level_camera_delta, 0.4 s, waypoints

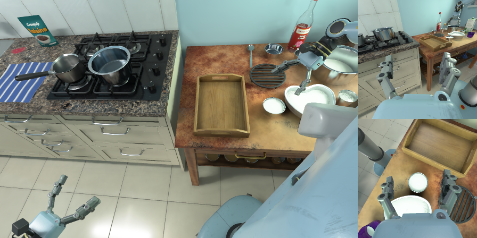R 349 612 541, -62 75 -25, -38 -1 92, 104. L -354 550 149, 50 7 86, 86 13 -50, 104. Camera 792, -10 83 55, 99 12 0

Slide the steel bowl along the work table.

R507598501502497492500 L500595500
